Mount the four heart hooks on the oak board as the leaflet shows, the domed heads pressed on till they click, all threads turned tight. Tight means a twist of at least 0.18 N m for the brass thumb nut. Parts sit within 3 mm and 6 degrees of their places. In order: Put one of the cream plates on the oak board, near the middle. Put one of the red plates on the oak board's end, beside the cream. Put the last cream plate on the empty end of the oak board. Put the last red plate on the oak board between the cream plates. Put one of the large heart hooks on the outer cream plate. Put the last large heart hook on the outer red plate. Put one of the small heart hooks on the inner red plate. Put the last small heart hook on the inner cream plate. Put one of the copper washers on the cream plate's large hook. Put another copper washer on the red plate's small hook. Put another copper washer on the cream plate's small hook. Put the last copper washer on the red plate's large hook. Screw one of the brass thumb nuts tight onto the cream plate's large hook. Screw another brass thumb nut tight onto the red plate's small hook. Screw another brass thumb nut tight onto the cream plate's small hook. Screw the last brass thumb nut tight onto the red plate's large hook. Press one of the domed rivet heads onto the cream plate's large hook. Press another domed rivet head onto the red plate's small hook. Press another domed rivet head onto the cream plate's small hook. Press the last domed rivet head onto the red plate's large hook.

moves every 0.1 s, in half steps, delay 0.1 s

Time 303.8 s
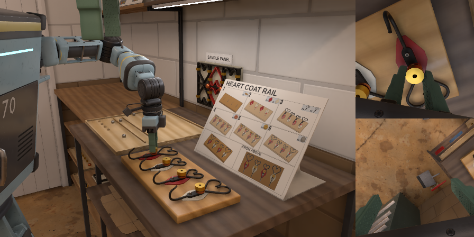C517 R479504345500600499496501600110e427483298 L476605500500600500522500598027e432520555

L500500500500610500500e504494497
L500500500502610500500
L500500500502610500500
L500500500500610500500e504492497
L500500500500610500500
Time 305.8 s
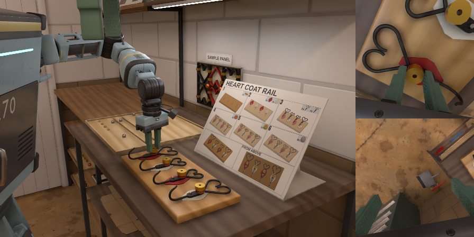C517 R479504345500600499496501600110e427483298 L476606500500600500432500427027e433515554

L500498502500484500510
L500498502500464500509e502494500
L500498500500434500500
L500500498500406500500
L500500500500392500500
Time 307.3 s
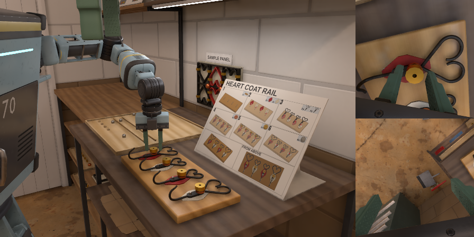C517 R479504345500600499496501600110e427483298 L476605500500600500599500515036e433518554

L500500500500390498500
L500498500500390498500
L500500500500390500500e498502500
L500500500500390500500
L502500500500392500500
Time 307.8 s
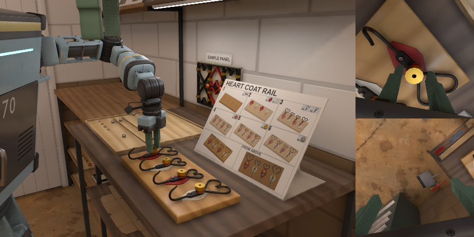C517 R478504345500600499496501600110e427483298 L476605500500600500536500593036e432520555

L500502500500392500500e498506502
L500500500500390498500
L500500500500390498500e498502502
L498500500500390500500
L500500498500390500500
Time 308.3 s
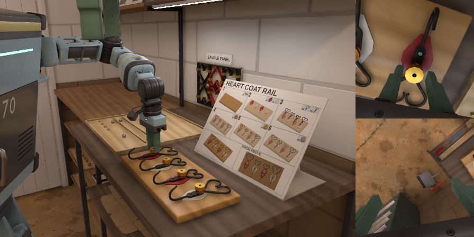C517 R479504345500600499496501600110e427483298 L476605500500600501438500578036e431521555

L500500500500390498500e496504503
L500500500500390498500
L500498500500396498500
L500500500500422500500
L500500500500454500483e500498500
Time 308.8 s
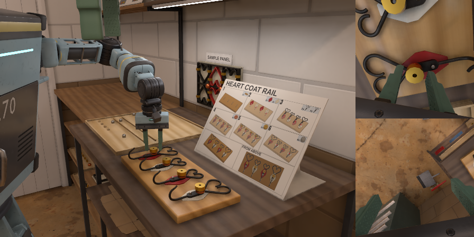C517 R479504345500600499496501600110e427483298 L476605500500600501401500490036e431523556

L500500500500492500500
L500500500500528500500
L500500500500566500500
L500500500500596500500e502492500
L500500500500608500500
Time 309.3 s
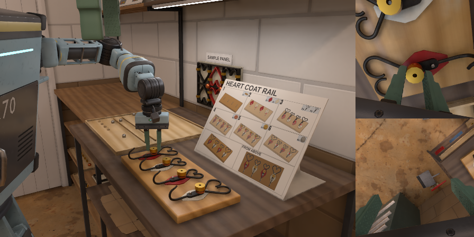C517 R479504345500600499496501600110e427483298 L476605500500600500401500512027e431523556

L500500500500610502500
L500500500500610502500e504492497
L500500500500608502500
L500500500500610502500
L500500500500610502500e504492497
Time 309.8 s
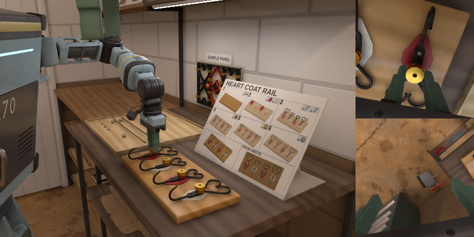C517 R479504345500600499496500600110e427483298 L476605500500600500460500592027e431521555

L500500500500610500500
L500500500502610500500
L500500500502610500500e504492497
L500500502500610500500
L500500502500610502500
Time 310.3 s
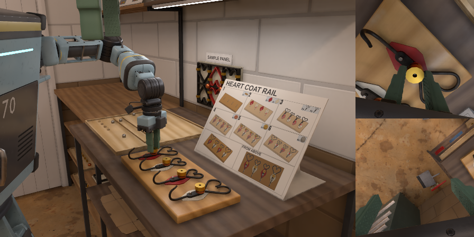C517 R479504345500600499496501600110e427483298 L476605500500600500560500580027e432519555

L500498502502610502500e504492497
L500498502502610500500
L500498502500610500500
L500498502500610500500e502492500
L500498502500610500500
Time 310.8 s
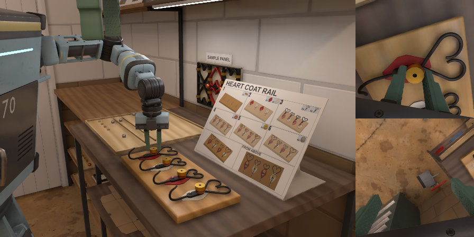C517 R479504345500600499496501600110e427483298 L476605500500600500599500488027e432518555

L500498502500610500500
L500498502502610500500e504492497
L500498502502610500500
L500498502500610500500
L500498502500610502500e503492495
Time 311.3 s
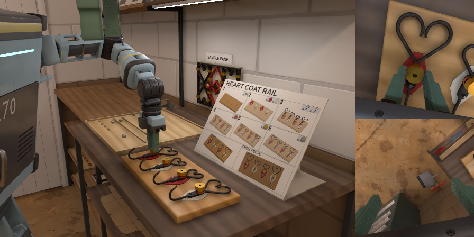C517 R479504345500600499496501600110e427484298 L476605500500600500540500408027e433517554

L502498502502610502500
L502498502502610500500
L502498502500604500500e502492498
L500498500500580500500
L500498500500550500500
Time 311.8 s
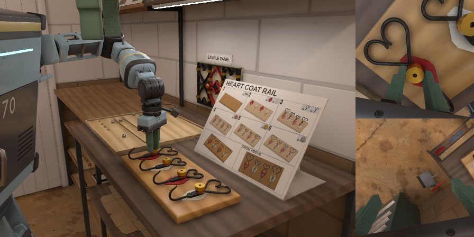C517 R479504345500600500496500600110e427483298 L476605500500600500445500417027e434515554

L500498500500524500500
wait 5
L502496500
hold
hold
L500496500500484500510
L500496500500464500509
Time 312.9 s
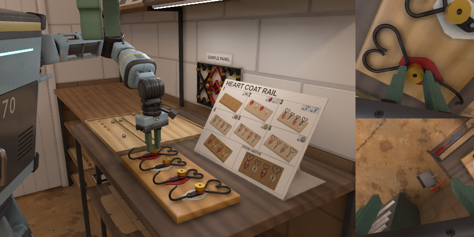C517 R479504345500600499496501600110e427483298 L476606500500600500432500427027e434515553

L500498500500436500500
L500502500500410500500e502500500
L500502500500400498500
L500500500500398498500
L498500500500396500500
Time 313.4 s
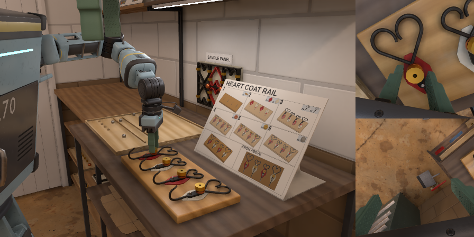C517 R479504345500600499496501600110e427483298 L477605500500600500491500400036e433515554

L498500500500396500500e500500500
L500500500500398500500
L500500500500398500500
L500500500500396500500e500504500
L500500500500396500500
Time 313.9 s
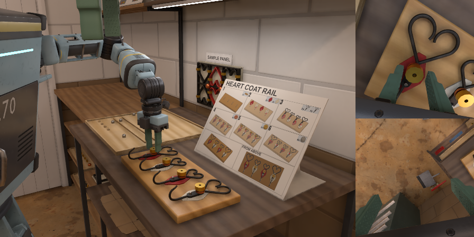C517 R479504345500600499496500600110e427483298 L476605500500600500578500437036e433517554

L500498500500398498500
L500500500500398500500e498504502
L500500500500398500500
L500500500500396500500
L500500500500396498500e498502500
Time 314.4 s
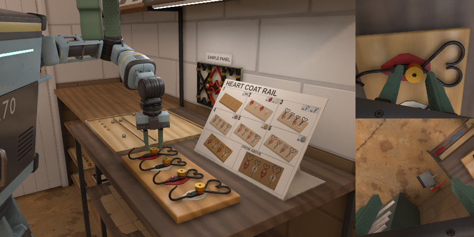C517 R479504345500600499496501600110e427483298 L476605500500600500596500529036e432518555

L500500500500398498500
L500500500500398500500
L500502500500402500500e500504500
L500500500500424500500
L500498498500456500474
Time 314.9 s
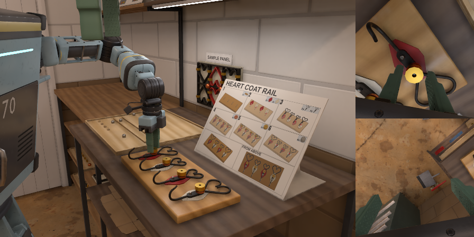C517 R479504345500600499496501600110e427483298 L476605500500600501530500595036e432520555

L498500500500492500500
L500500500500528500500
L502500500500566500500
L502500500500594500500e504492497
L500500500500604500500
